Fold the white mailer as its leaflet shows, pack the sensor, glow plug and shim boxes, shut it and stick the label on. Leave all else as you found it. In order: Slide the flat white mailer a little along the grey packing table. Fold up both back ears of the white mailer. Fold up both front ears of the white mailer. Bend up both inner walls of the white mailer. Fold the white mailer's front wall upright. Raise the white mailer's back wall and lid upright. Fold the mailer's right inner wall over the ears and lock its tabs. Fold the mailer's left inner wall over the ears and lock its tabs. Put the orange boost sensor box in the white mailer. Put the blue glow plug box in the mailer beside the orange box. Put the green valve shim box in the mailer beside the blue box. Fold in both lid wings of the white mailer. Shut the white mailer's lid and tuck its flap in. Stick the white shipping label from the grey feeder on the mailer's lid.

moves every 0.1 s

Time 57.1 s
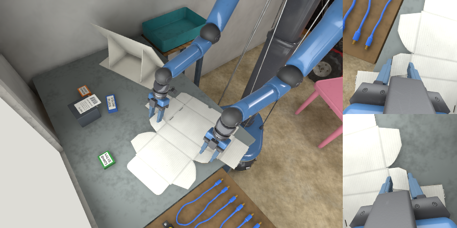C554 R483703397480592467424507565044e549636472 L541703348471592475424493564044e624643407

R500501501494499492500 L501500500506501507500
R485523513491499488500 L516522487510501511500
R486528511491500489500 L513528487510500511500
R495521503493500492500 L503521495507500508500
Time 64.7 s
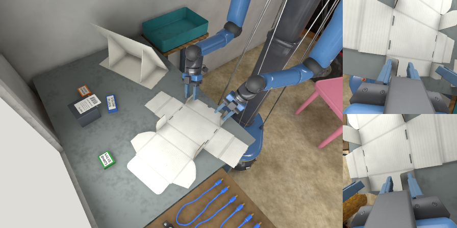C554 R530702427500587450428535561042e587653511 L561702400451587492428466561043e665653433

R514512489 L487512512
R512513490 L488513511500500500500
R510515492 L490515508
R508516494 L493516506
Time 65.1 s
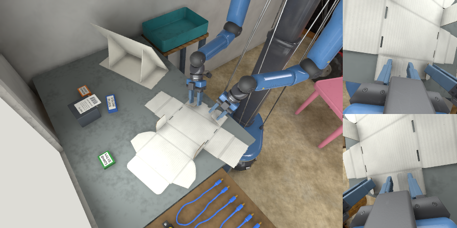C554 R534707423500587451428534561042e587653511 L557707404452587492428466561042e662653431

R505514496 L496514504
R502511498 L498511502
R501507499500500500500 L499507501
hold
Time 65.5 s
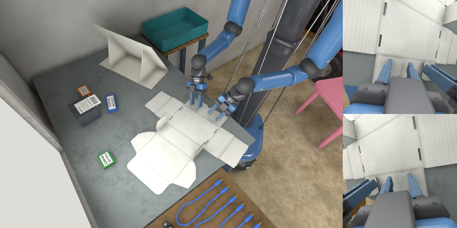C554 R535710422499587451428534561042e587653511 L556710405452587491428466561042e660653431

R501507499
hold
R501505499 L499505501
R500500500 L500499500
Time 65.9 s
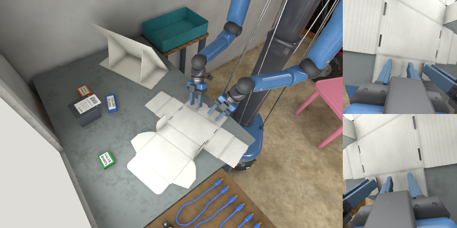C554 R535710422499587451428533561042e587653511 L556710405452587491428467561042e660653431

R498491501 L502491498
R493477505 L506476494
R488465509499500499500 L511465489
R480463513 L516464482501500501500
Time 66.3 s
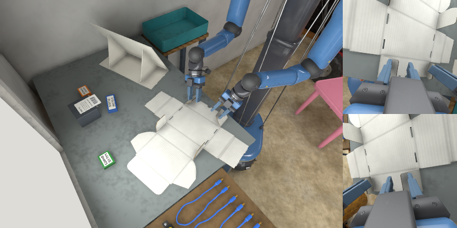C554 R531699425501587450428535560042e587653511 L559699401452587492428466561042e663653432

R471468515499500499500 L520468475501500501500
R462479516 L522478466
R456490516 L523490459
R453499515503500501500 L522500456500500498500
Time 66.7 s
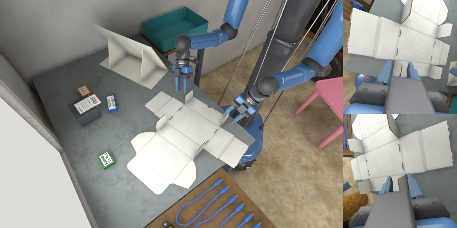C554 R514691432501587450429536560042e580653506 L569691385451587493429465560042e664653434

R452506513506499502506 L519506455499500495506
R453515508510499503500 L515515454499501489500
R454522504514498503511 L512522454498502485511
R454525502516498504500 L509525454498502483500
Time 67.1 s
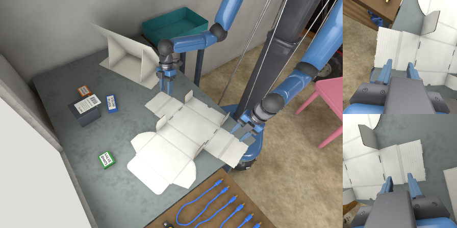C554 R493699435499594465426523563048e564650497 L576699365466594492425478563049e654653427

R457524501516498504513 L508525458498502483512
R468518501513499504500 L507518468499501487500
R480511501508499503500 L505511480499501492500
R492505501504499502500 L503505491
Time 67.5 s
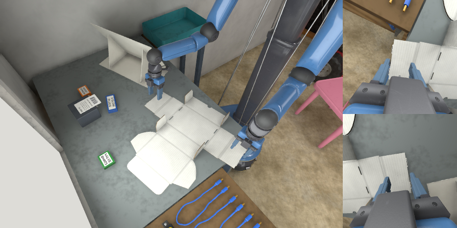C554 R480706435496598481424509564055e551644489 L578706353482598492424492565054e644651416

R499500501 L502500498499500499500
hold
hold
R497511500 L498510501502499502500
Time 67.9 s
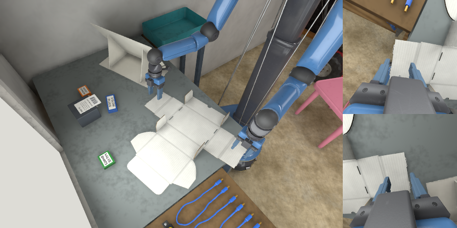C554 R480706436495598481424508564055e551643488 L579706353483598492424492564054e644651415

R495520499 L497518502503499504500
R497520499 L499519502
R500515500 L500516501501500501500
R501510501 L501511500
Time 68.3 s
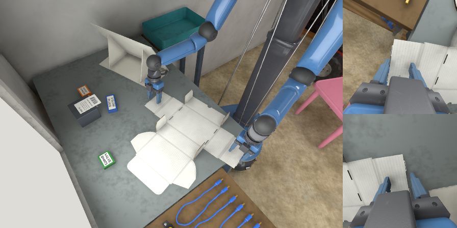C554 R479715435495598482424508564055e549642487 L578714353479598495424487564054e644651415

R501506500 L500506501
R505505497 L496502504
R509504494 L491499506
R508501494 L493496504
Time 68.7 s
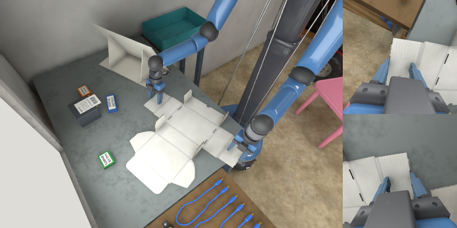C554 R480715435493598482424506564057e550642487 L576715355480598494424488563056e643651415

R506496496 L497492502
R508485495 L496483504
R510476493 L493475507
R514473489 L488472511
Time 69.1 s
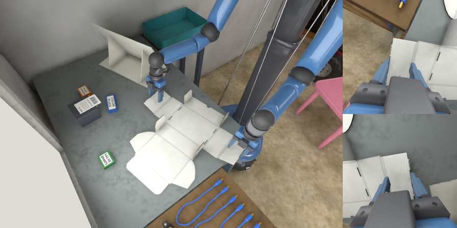C554 R481707433493598483424506564058e551643488 L575706355480598493423489563057e643651416

R515478489 L487478511
R500502501496499495500 L501501499502500503500
R485525513495500492500 L517523486504500504500
R486529511495500493500 L515530488
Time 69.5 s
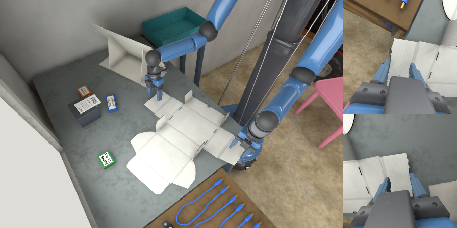C554 R479710435500598478424514563055e549642488 L578709354477597496424485563054e644651415

R496522503496500496500 L504524496502500502500
R504507498497500497500 L497508503502500503500
R509491495497500496500 L493491507502500504500
R511480493496500496500 L491479509503500504500
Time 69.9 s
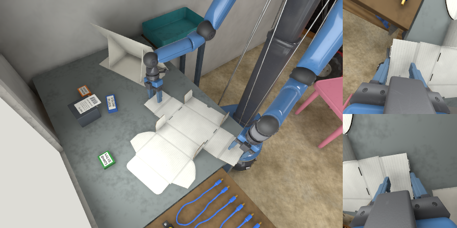C554 R481710434505596474425521563057e546641488 L576710355473596499425480562056e645651415

R512473490496500496500 L489473510504500505500
R517474487496500495500 L485474513504500505500
R519478485496500494489 L482478515504501504490
R516485486 L484484513503501503500
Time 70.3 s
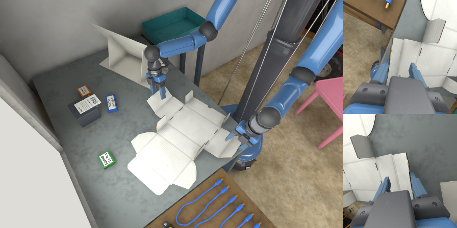C554 R487700429510594469426528562056e549642488 L570699360468595504426472562055e644651415

R513493488500500499478 L487492510501500500478
R511505491505500506500 L490505508495500494500
R508516494510500512474 L493516506490500488469
R502517499512500514500 L499517502488500486500
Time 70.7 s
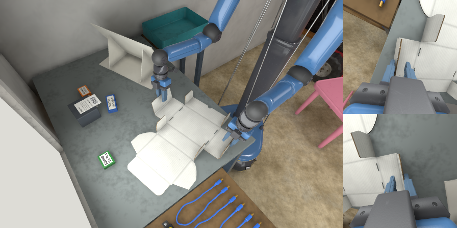C554 R490702426498598478424513564025e554644487 L566702363479598495424487564024e641650416

R498514503511500513491 L503512498489500487488
R499513503507500507500 L502507497493500492500
R501512501502500502483 L499503498498500497483
hold
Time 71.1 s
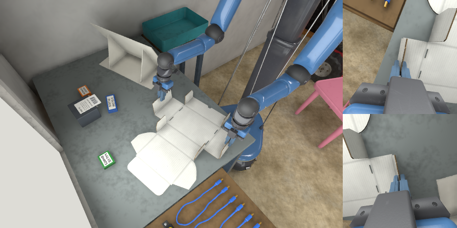C554 R489702427488598486423500564006e557645486 L568705362489598486423500564008e639650416

hold
R500511501501500499500
hold
R499512502
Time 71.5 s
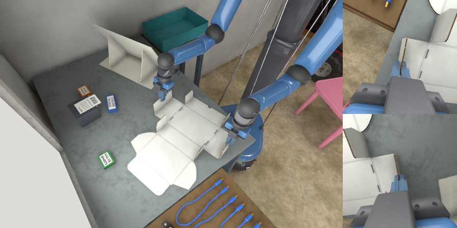C554 R490702426489598486423501564004e556645485 L568705362489598486423500564007e639650416

hold
hold
hold
R501504499 L496498501
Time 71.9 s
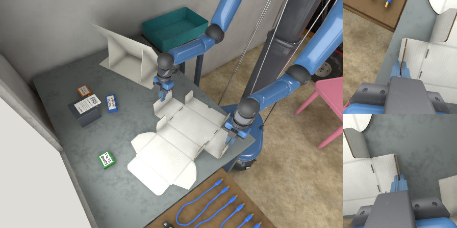C554 R490702426490598486423501564003e556645486 L568705362489598486423501564007e639650416

R503497497 L494495501
R503490496 L494490502
R504484496 L495484503
R507480495 L495479505
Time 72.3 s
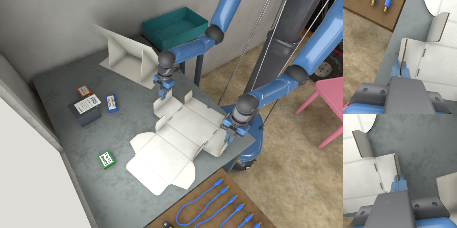C554 R490697425488599488423499564003e557645485 L566699362490598486423502564007e638650416

R510477494 L493477507
R513475491 L489476509
R514476488 L485476512
R516479485 L482479514
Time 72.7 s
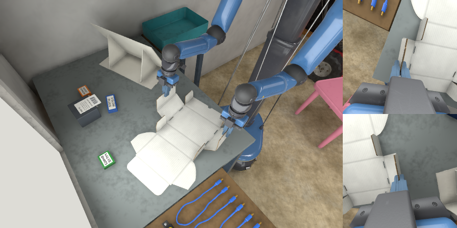C554 R496687421488599487423499564002e558645484 L561689367490598486423501564007e635649416

R519482483 L480482516
R522487481 L478486518
R523491481 L478491518
R519496485 L483496515
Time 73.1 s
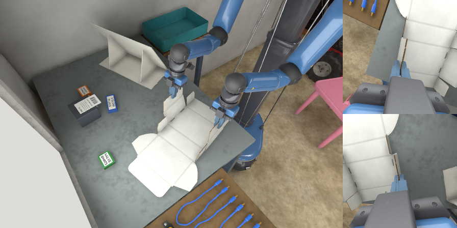C554 R505682413488599487423499564002e560644480 L552684374490598486423501564007e629647416

R510499492 L491499508
R492504507 L508502493
R476508521 L523506480
R470517526 L529515475
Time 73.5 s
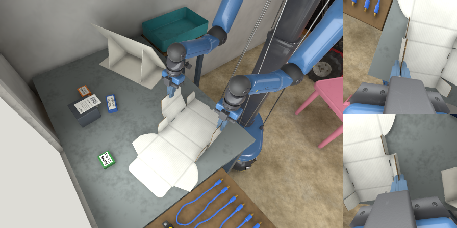C554 R501683416489599487423500564002e560644481 L556685371489598487424500564007e631648415

R472522523500500500520 L527524477500499500515
R483515513 L516521487
R494505504 L505509496
hold
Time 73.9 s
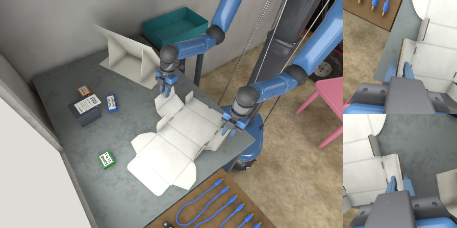C554 R494689422489599486423501564022e558645484 L563691365489598487423500564022e636649416

hold
hold
R501497500500500500506 L501498500500500500506
R500488500 L501488500
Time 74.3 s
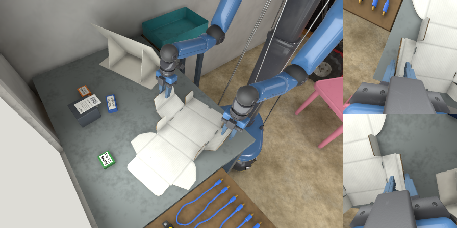C554 R494688422489599487423501564028e558645484 L564690365489598487423500564028e636649416

R500478500 L500477500
R499471500 L500470500
R500469500500499500500 L500469501500500500504
R502478499499497500500 L501479502500501500500
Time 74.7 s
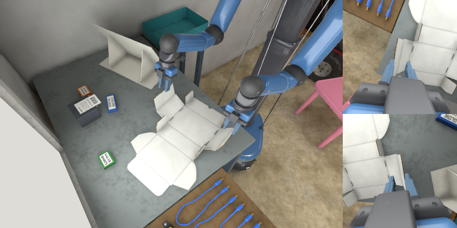C554 R494676422489598486422501563028e556643482 L564678365488598486423500564032e633648414

R505490497498493500505 L502491505500503499506
R509497494497486500500 L504495512500507499500
R513499491496479500508 L507495519500511499509
R516501489494474499500 L511496526500515498500
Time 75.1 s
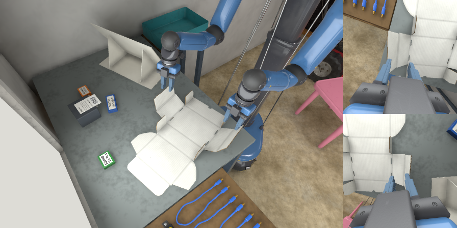C554 R497674420493598480411503546029e557644483 L565676370489599488430501572047e635649416

R518503488493471499510 L512497532500518497510
R519504488493471499500 L512499533500520497500
R520504488493471499503 L511502531501521497507
R519505488493470499500 L509505526501521497500
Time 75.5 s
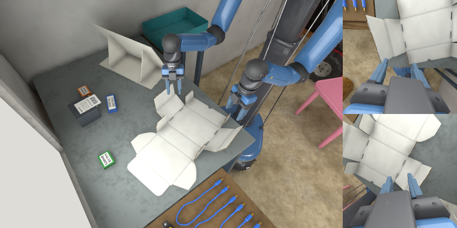C554 R507676414508595468400507497042e558645484 L571676385490599492458503591064e641651422

R519505488493470500503 L505507520501521497505
R519504488492471500500 L502509514501521497500
R519504488493471499503 L500511509500521497505
R519504489493470499500 L499512507500521497500
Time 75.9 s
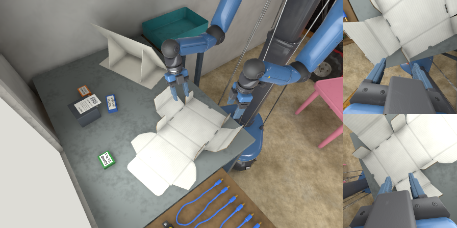C554 R515678408524591465412505452048e557644483 L572680391492600495491504599074e644652424

R520504489493471499500 L499512507501520498505
R522508487494476499500 L499512507501520498500
R525512484495481500500 L499512507500521497505
R529518479497488500500 L498512507500521497500
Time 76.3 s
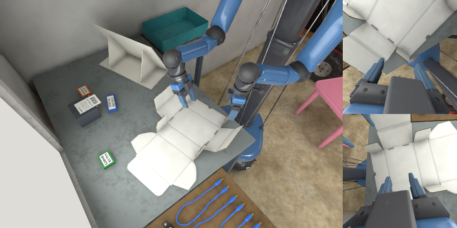C554 R524682403536588468432501426048e557643479 L571685394495600498519503598084e644652424

R532524474499494500503 L498511506500521498506
R533528473 L499511506500521498500
R531531475 L500511507500520498503
R524533480 L499510506501518498500
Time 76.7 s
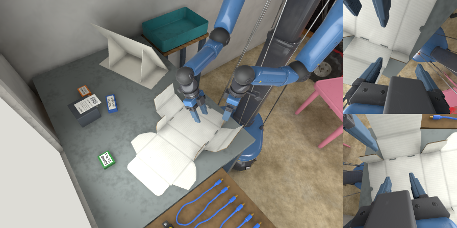C554 R540696390538587470437500423051e562643475 L571691397498600499552501585093e644652425

R517531486 L499508505501515498500
R510524491 L499506503500510499500
R505516495 L499504502500506499500
R502508498
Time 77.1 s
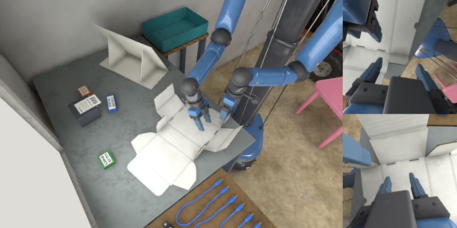C554 R544706387538587469437500423051e563642472 L570693398500600500563500577093e644652425

hold
R500499501
hold
hold
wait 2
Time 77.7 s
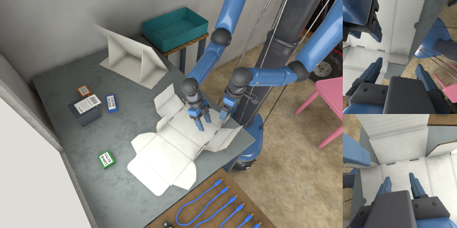C554 R544706387538587469436500423051e563642472 L570693398500600500564500577093e643652425

hold
R500499501
hold
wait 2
R501509498500501500500 L501512498500501500500
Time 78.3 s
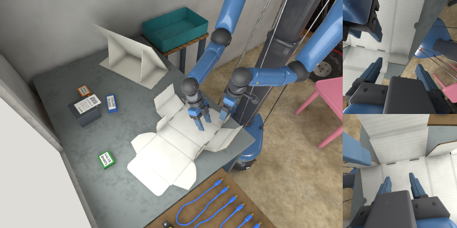C554 R544706387538587469436500423051e563642473 L570693398500600500564500577093e643652425

R501517496 L502525496
R501518497 L502528496
R500515499 L500524498
R500513500 L496515496
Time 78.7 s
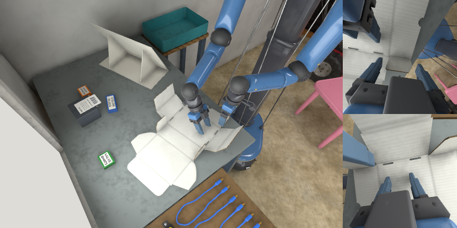C554 R544713386537587469436500423051e562640470 L571704397500600500564499577093e645652425

R500510501 L493505492
R500511501 L491497490
L491492489
L490489488
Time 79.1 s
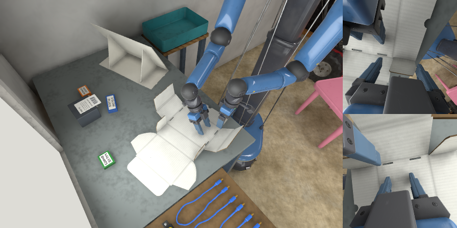C554 R544713386538587468436500423051e561639469 L568704394500600500564500577093e641651423

L488487487499501500494
L487487486
L486489484500500501488
L484492483
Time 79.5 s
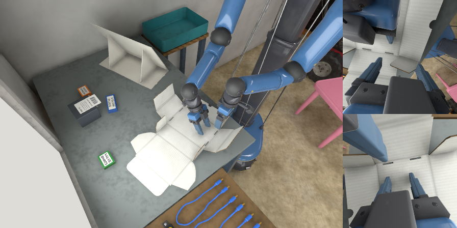C554 R544713386537587468435500424051e561639469 L565699390501600500565499576094e636650420

L484495482
L483498480
L482502480
L483505481
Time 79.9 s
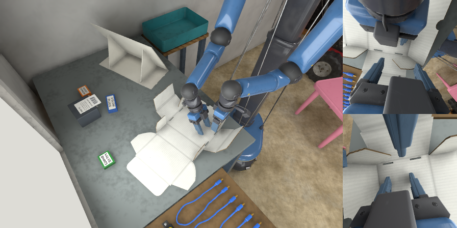C554 R544713386537587468435500424051e561639469 L558695382501600501565498576083e628647416

L485509482
L487512484
R501507502501500500489 L489514487
R500489504 L494513492
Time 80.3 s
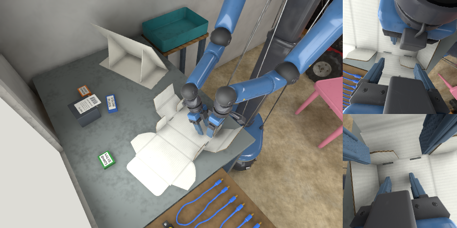C554 R544713386537587468435500424051e561640469 L552697376501600501565499576081e622644411

R498468507501500500485
R497452509
R501451514
R509459522
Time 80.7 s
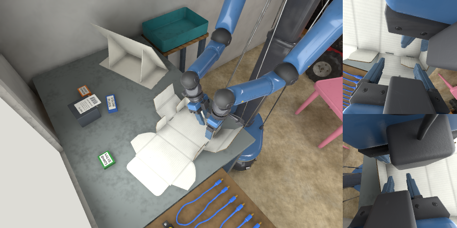C554 R543699389537587469435500424036e564644476 L551697375501600501565498576081e621643411

R517472527
R520488526
R519501520500500500496
R514517509
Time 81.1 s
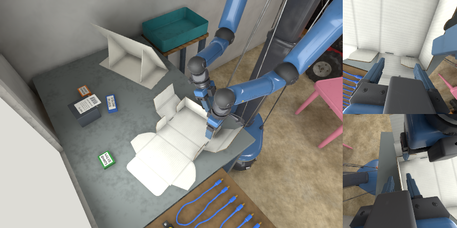C554 R551689401536588468435499424036e571649487 L551697375501600501565499576081e622643411

R508529499500499499488
R504530496
R501524496
R500513497
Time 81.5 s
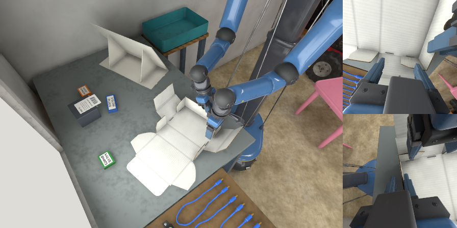C554 R554701400537587469436500423024e572649487 L551697375501600501565499576081e622643411

R500504499
hold
R500500500500500500492
hold
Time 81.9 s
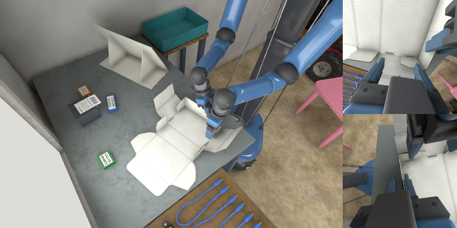C554 R554702400537587468436500423024e572649487 L551697375501600501565499576081e622643411

hold
hold
hold
R500500500500500500484
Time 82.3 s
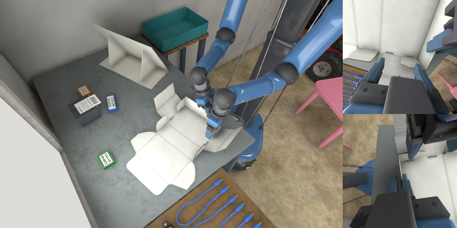C554 R554702400537587468436500423016e572649487 L551697375501600501565499576081e622643411

hold
hold
hold
R500503500
R500508500
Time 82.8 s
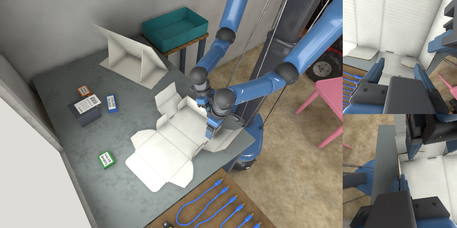C554 R554702400537587468436500423007e572649487 L551697375501600501565498576081e622643411

R500510500 L501504500498500501508
L500496499
L493489491498500501513
L481485477497500503500
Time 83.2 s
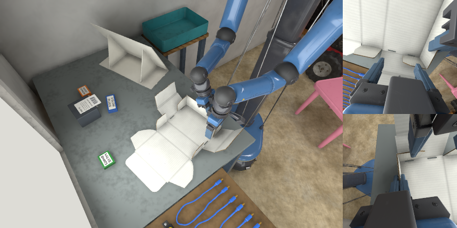C554 R554702400537587468436499424007e572649487 L551695374500600499565501576084e621643411

L472490466496500504500
L466499459495500504500
L468505461495500504500
L476507471496500503500
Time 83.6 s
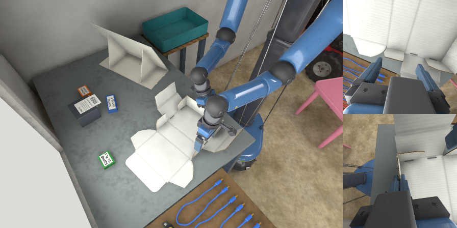C554 R554703400537587468436499424007e572649487 L537693357494599492564510576094e610634402

L485506483497500502500
L494503492
L499501498
hold
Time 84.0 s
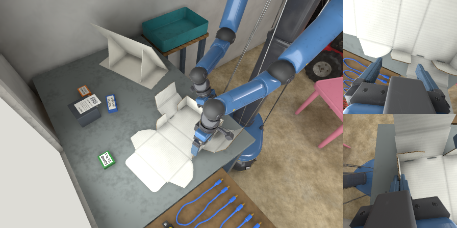C554 R554703400537587468436499423007e572649487 L534694354492599490564512576094e607631400

hold
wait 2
L498502498
hold
hold
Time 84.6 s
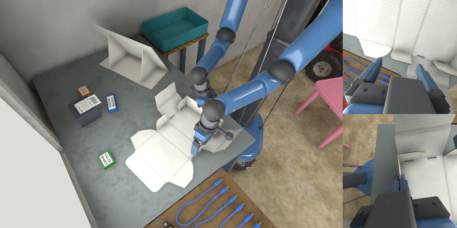C554 R554703400537587468436499423007e572649487 L534694353492599490564513576094e607631400

L499501499
hold
L498501499
L495501501500503500500
L492503503500505500500
L494514502
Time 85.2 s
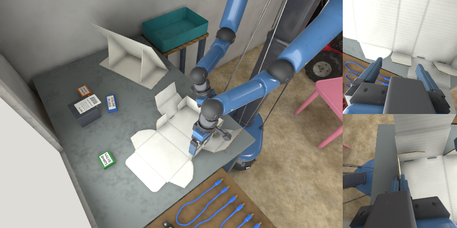C554 R554703400537587468436499423007e572649487 L533695354492599490567513573094e606630400

L497526500
L499530499
L500526500
L505516505
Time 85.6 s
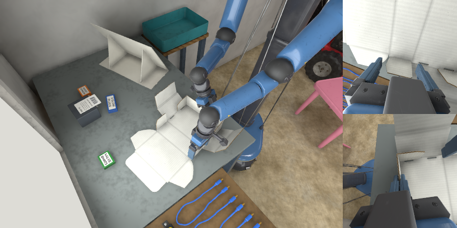C554 R554703400537587468436499423007e572649487 L532707355492599491568512573094e604628399

L509507510501501500500
L510497510501501499500
L510491510502500498500
L511489512504500497500
